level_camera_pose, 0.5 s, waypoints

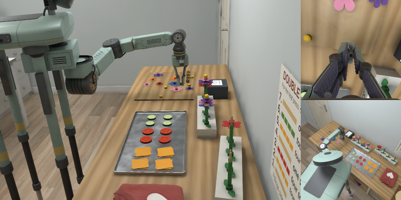R 125 580 1557, 1 100 0, 100 -1 4, 11. Base. Camera 1479, -3 40 92, 100 7 0
R531645639501600500600499504011 B500500500

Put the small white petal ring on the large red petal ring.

R531629613500600500600500490010
